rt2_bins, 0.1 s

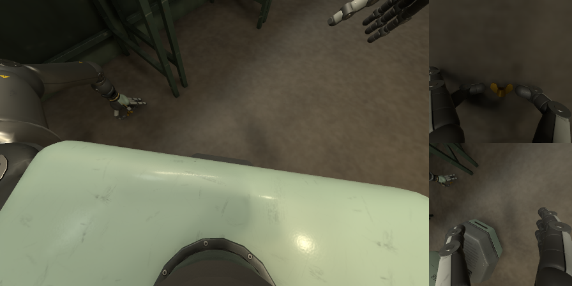R 514 -253 545, 15 38 -91, 42 -86 -29, 126, tips 0 -75 145, 23 74 147, 0 74 147, -23 74 147. L 501 578 8, 1 -1 -100, -86 51 -1, 47, tips 0 33 129, 23 -102 130, 0 -32 130, -23 -102 130. Base. Head 9 69. Camera 108 9 747, 35 5 -93, 15 -99 0

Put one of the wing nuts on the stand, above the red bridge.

0 128 128 128 128 128 128 0 128 128 128 128 128 128 128 128 128 128 128 128 128 128 127 128 128 128 158 128 128 128 128 128 128 128 128 128 128 128 128 128 128 128 128 128
